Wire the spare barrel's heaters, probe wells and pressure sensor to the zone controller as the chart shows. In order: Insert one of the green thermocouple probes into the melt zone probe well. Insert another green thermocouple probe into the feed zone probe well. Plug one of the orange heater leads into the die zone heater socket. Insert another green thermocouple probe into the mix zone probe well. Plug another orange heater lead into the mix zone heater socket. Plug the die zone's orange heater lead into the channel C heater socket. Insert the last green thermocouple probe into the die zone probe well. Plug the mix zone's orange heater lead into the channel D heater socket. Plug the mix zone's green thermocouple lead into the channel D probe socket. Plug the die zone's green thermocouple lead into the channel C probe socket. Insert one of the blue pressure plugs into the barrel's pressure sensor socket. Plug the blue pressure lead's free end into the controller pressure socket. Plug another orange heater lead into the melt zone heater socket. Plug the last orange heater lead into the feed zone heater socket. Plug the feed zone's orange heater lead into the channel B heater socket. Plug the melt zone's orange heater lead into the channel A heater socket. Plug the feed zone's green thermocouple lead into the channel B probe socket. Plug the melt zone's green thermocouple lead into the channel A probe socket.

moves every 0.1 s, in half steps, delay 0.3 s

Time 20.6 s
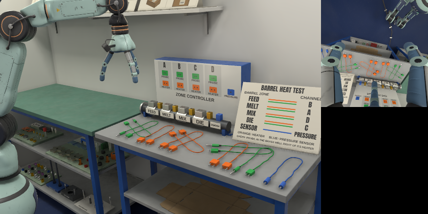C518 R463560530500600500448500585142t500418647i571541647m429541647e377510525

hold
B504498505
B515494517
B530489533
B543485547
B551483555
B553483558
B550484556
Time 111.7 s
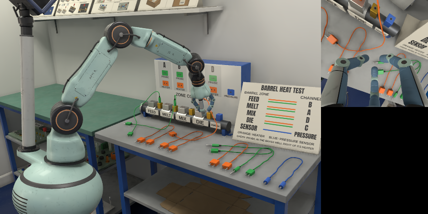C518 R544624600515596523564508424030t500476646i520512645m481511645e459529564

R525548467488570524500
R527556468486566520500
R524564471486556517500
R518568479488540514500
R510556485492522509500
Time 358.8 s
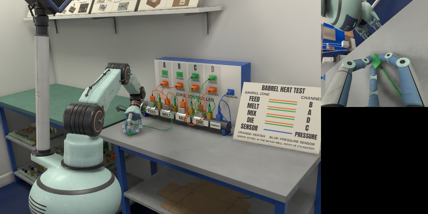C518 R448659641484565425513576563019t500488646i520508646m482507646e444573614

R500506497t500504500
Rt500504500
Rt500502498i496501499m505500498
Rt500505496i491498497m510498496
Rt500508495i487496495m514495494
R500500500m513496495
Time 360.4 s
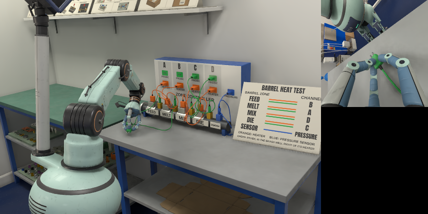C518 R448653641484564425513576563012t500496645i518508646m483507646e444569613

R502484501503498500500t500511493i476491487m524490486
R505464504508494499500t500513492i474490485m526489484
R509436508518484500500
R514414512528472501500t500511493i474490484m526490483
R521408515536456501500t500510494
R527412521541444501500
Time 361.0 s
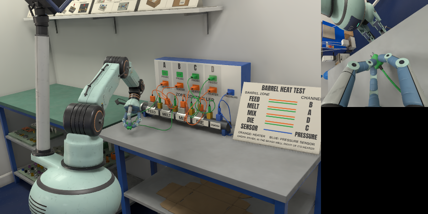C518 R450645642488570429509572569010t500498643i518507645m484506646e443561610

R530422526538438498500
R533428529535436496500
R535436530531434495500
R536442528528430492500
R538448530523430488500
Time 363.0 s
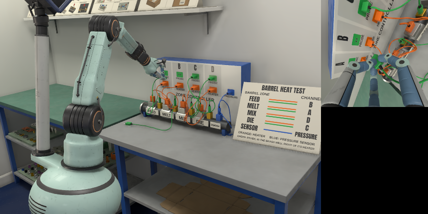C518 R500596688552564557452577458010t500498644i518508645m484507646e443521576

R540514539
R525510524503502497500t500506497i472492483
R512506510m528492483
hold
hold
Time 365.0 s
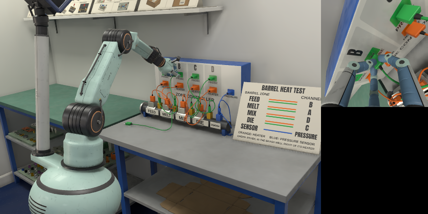C518 R516598705553557562463582456010t500497644i518508645m484507645e451534589

R517502517i471492482
R515504516
hold
R506504505t500511492i477488487m524487486
R502504501
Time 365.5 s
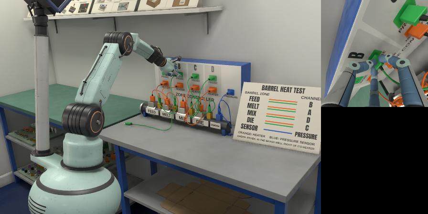C518 R518598707553557562463582456010t500499643i518509645m484508645e452536591

R502502501m524487485
Rm524488485
Ri476489486
Rm524489485
hold
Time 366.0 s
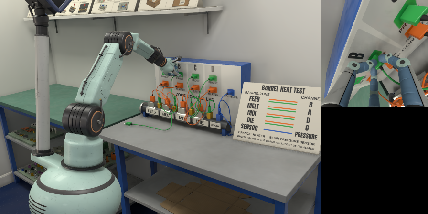C518 R517598707553557562463582456009t500499642i518508645m484507645e452536590

R502502501
R501502498
hold
R502502501t500508495i481492491m519492490
Rt500503498i493497497m507497497
Rt500499500i501500500m499501500
Rt500497500i503502500m498502500
Rt500495500i504502500m496502500
Rt500477502i512509500m488508500
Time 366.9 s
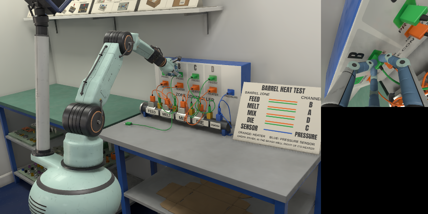C518 R517598706553557562463582456011t500498643i519508645m483508646e452536590

R502500501t500471503i510508501m489508501
Rt500480503i504504501m495504501
Ri497499501m502500501
Rt500490504i495498500m503499500
Rt500489504i496499500
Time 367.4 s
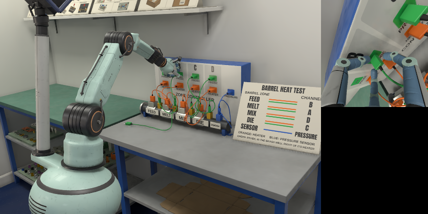C518 R517599706553557562463582456043t500478643i530516646m472515646e452536590

Rt500488505
Rt500486505
R503498503t500485505
R498494499t500484505
R492486491t500483505
R481474476t500483504
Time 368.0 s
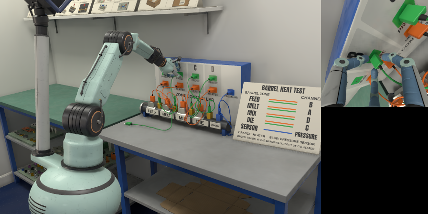C518 R517598706553557562463582456038t500477644i525515646m475514646e452536590

R467464461500498500500
R447466445497492500500t500501500
R432474434494484498500t500509498
R419496431492468494500t500511497
R416518439491456489500t500507498
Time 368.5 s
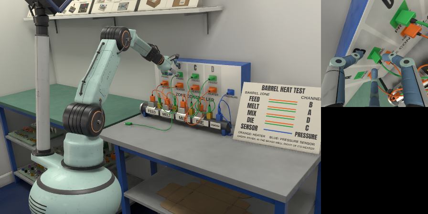C518 R512592700553557563464582456050t500459649i525515646m475514646e448526581

R430526456492456491500
R450530473494462495500
R457532479493466496500
R457532482495468496500
R455536482497462495500
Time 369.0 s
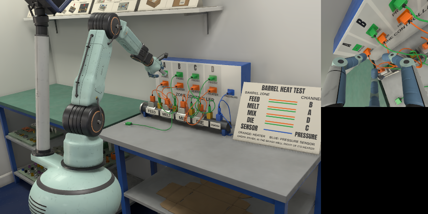C518 R493592686537558573484581444042t500471647i525515646m475514646e443516568

R440552481497444495500
R425568480495426496500
R421580482494418500500
R425586489493418505500
R431592494492418509500
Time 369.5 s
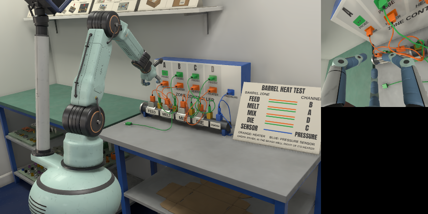C518 R477604681506560580516579440042t500471647i525514646m475514646e445516566

R439598495492418512500
R443604496492424512500
R450604500492436512500
R461602503494452510500
R472590502495470509500
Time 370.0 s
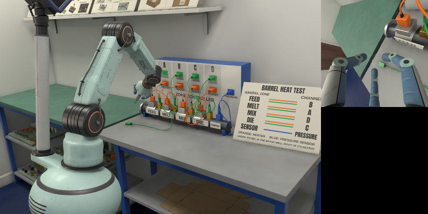C518 R458624678452562563547578459042t500471647i525514646m475514646e455529580

R482562503495486506500
R489536501
R496516499499498502500
hold
R502500501
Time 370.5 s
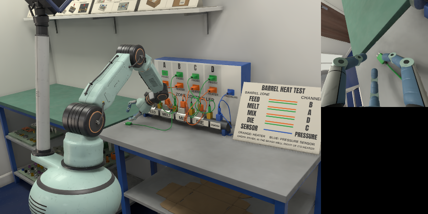C518 R447649677427559535553581474042t500471647i525514646m475514646e463553598

hold
R499502502
R495510503498500499500
R489518507
R486524507
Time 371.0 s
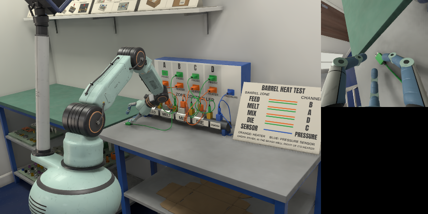C518 R447650677427559535553581474042t500471647i525514646m475514646e463554598

R488526505
R490520505
R495514503t500505500i496498500m504498500
R497510500
R500508500t500505500i496498500m504498500
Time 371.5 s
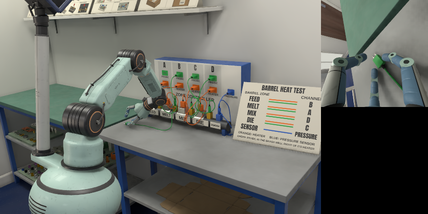C518 R444656679427559534553581474042t500471647i525514646m475514646e462558601

R500506500t500505500i496497500m504498500
R500506500t500505500m504498500
R499508502t500505500i496498500m504499500
Rt500505500i496499500m504499500
Rt500505500i500502500m500503500
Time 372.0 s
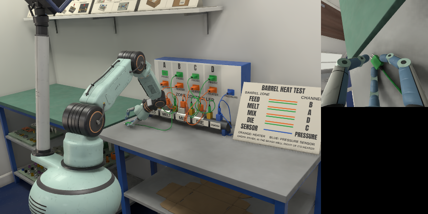C518 R444658679427559534553581474027t500479647i519510646m480510646e462559602

R499504502t500505500i501503500
Rt500505500
Rt500505500
Rt500505500
R500504500t500505500m499504501
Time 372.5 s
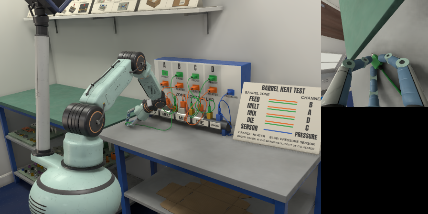C518 R444659679427559534553581474020t500487647i519508646m481508645e462560602

Rt500505500
Rt500501499i499502500m501503500
Rt500503497i494499498m506500498
Rt500507495i490497496m510497496
Rt500508495i488496495m512497495
Rt500506497m511497496
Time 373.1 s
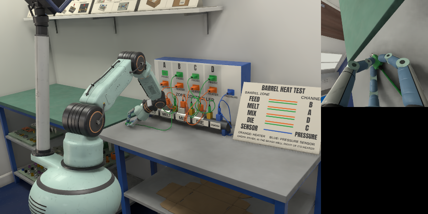C518 R444659679427559534553581474015t500494645i518507645m481507645e462560602

Rm511497496
hold
R500496500
R500490500
R500482500
R500478500t500504498i488497495m512497495
R500476500
R498478499t500503498
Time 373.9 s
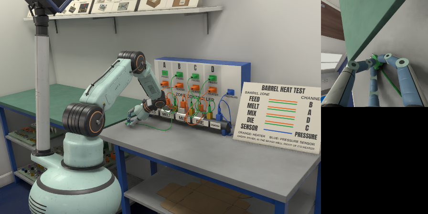C518 R444657679427559534553581474012t500496644i517507645m482507645e462558601

R498486499
R500496500t500503499
hold
hold
R500482500501502498500t500505497i485495493m515495493
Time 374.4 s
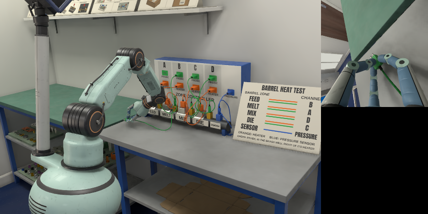C518 R444652679427559534553581474012t500496644i517508645m482508645e461555600

R502460501503506497500t500511493i477491487m523491487
R506430505504520493500t500512492i475490485m525490485
R509408508505534488500t500511493
R514392512505550485500t500510494m525490485
R521392515502562486500
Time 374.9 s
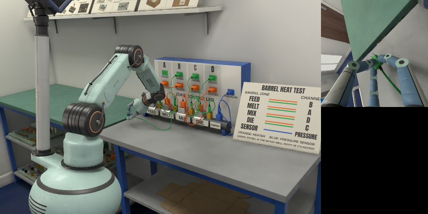C518 R444644680431561540553580471010t500498643i517507645m483507645e459547596

R530396518503570487500
R536402523506574490500t500509495i475490485
R542410531506574492500
R547420535508572497500i475491485
R538446530507556498500
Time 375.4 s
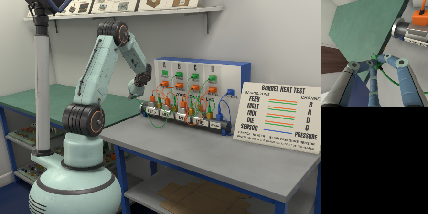C518 R451619685467565569542575449010t500498643i517507645m483507645e449525580

R527470523504538501500
R523478522504528501500i474491484m526491484
R520480520503524500500
R520478520503524500500
R525476526506528502500
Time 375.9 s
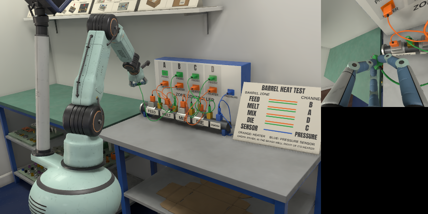C518 R463603693508561579512578438010t500498644i517507645m483507645e440518572

R545472543509546505500t500508495
R565470563512562508500
R570480575513564509500
R568494577513558509500
R562506569513542506500
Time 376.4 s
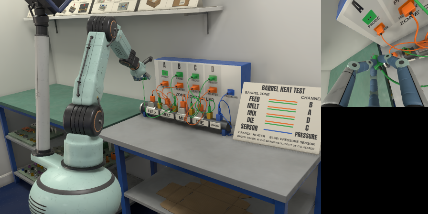C518 R474597702535558574487581443010t500498644i517507645m483507645e439522579

R553514555512526502500t500507496m527492484
R540514539508514499500
R525510526505506497500m527492483
R510504513i473492483
hold
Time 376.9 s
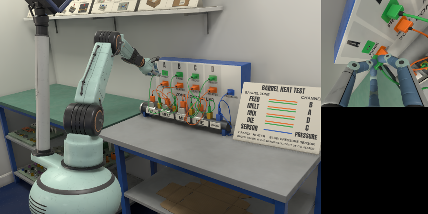C518 R489598717555554564465584458010t500498644i517507645m483507645e440535594

R500500500
Rt500506496
Rt500506497
R503498503
R506498505502500501500t500506497
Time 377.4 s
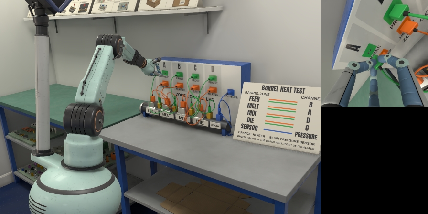C518 R491599720556552564466585460010t500498644i517507645m483507645e441540598

R509498508
R511498512m528492483
R511496512
R512500510t500505497
R509500508m527492483
R505500507
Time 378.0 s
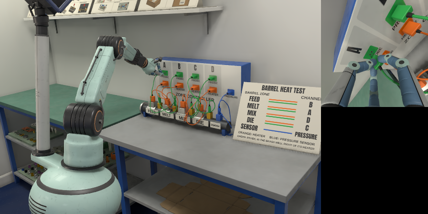C518 R493598722556552564466585461010t500497644i517507645m483507645e441541599

hold
R503500503
hold
hold
R508502506
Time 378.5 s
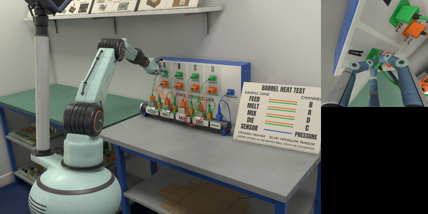C518 R494598723556552564466585461010t500498644i516507645m483507645e442543600

R512504513
R517504517m528493483
R517504517t500504498i473492483
R515504516i473492484
hold
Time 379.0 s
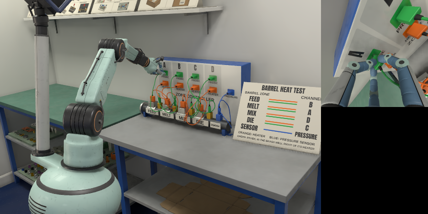C518 R495598725556552564465585461010t500498643i516508644m483508644e443546602

R505502504t500512492i478488487m522488487
R502502501
R502502501t500511492
Ri477489487m523489487
hold
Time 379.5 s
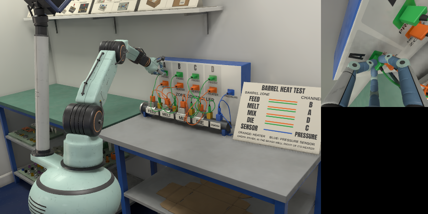C518 R496598726556552564465585461009t500500642i517508644m483508644e443546602

hold
R503500500
R501500498
hold
R502500501t500508495i482492491m518492491
Rt500503498i494497497m507497497
Rt500499500i501500500m499500500
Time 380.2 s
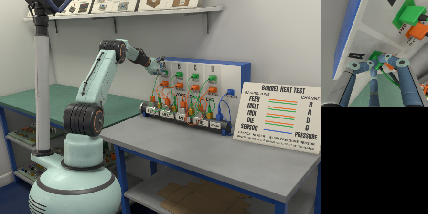C518 R496598725556552564465585461009t500500642i517508644m483508645e443546602

R503502503t500497500i502501500m498501500
Rt500495500i504502500m496502500
Rt500477503i512508501m488508501
Rt500473503m487510501
Rt500481503i505504501m494506501
Rt500489503i497500501m502500501
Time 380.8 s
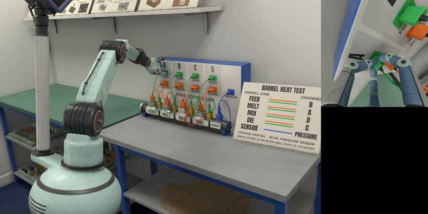C518 R497598726556552564465585461024t500490643i522511645m477511645e443546602

Rt500490504m506497501
Rt500489504i497499500m505497500
Rt500487504
Rt500486505
Rt500485505
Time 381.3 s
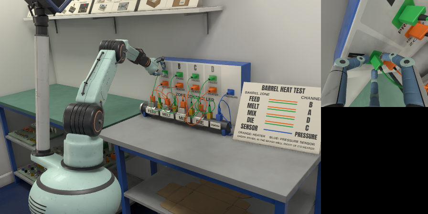C518 R496598725556552564465585461038t500478644i525515647m474515647e443546602

Rt500484505
Rt500483504
Rt500482504
R503498503t500481505
R498492499t500480505
R494486492t500480505
R483476477
R471468460t500485502i501500500m500501500
